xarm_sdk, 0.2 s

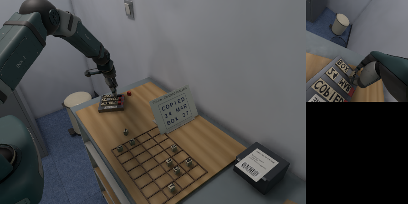R 548 426 54, 2 -29 -96, 49 84 -24, 8, tips 15 30 124, 15 62 126, 6 44 72. Base. Camera 207 -482 655, 43 69 -58, 82 -57 -6
arm.set_servo_cartesian([547.8, 425.5, 54.3, -165.8, 9.2, 151.8])
arm.set_gripper_position(73)
arm.move_thumb(14.9, 29.7, 124.4)
arm.move_index(15.3, 62.0, 125.7)
arm.move_middle(6.2, 43.8, 72.4)
base.move(0.0, 0.0, 0.0)

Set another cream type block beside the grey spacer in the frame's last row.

arm.set_servo_cartesian([545.8, 424.6, 51.9, -170.1, 11.0, 151.0])
arm.set_gripper_position(42)
arm.move_thumb(15.0, 32.0, 123.8)
arm.move_index(15.5, 60.4, 124.9)
arm.move_middle(6.1, 43.6, 72.1)
